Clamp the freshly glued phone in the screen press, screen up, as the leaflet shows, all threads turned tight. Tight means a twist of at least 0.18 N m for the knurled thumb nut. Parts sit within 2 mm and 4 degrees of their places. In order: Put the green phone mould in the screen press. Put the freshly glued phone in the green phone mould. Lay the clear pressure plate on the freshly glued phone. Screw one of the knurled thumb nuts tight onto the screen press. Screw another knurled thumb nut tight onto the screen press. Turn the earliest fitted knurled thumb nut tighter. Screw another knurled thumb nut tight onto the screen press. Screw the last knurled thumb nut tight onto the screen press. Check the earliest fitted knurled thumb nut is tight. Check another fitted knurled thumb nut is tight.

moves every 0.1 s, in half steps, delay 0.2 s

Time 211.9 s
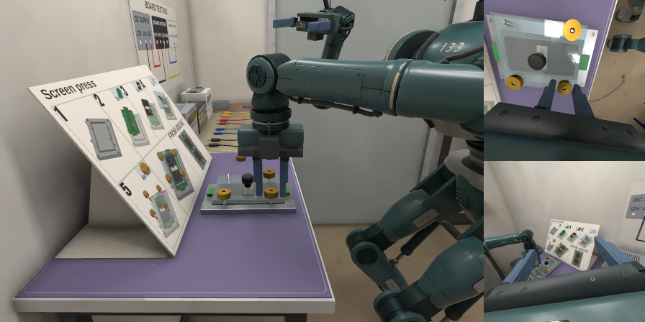C522 R530492454423508437437487576110e574550530 L510568370499600500599501516033e568516322

L500500500498382499500
L500500500498382499500
L500500500500384500500
L500500500500382500500e500496500
L500500500498382499500
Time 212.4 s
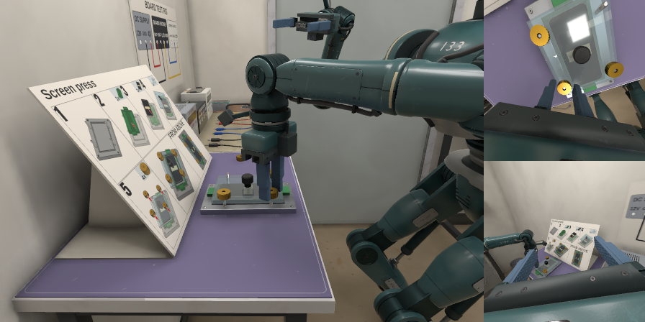C522 R530492454423508437437487576110e574550530 L510567370500600500543500590033e568516322

L500498500498382499500
L500500500498384499500
L500500500500382500500e500496500
L500500500500382500500
L500500500500384500500
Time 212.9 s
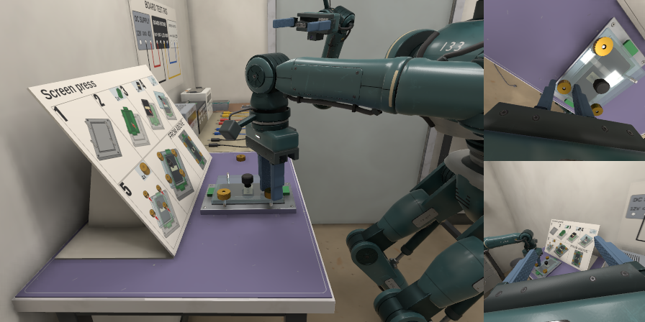C522 R530492454423508437437487576110e574550530 L510568370500600500441500581033e568515322

L500500500499392497500
L500500500499430497500
L502500501500472500500
hold
L500500500
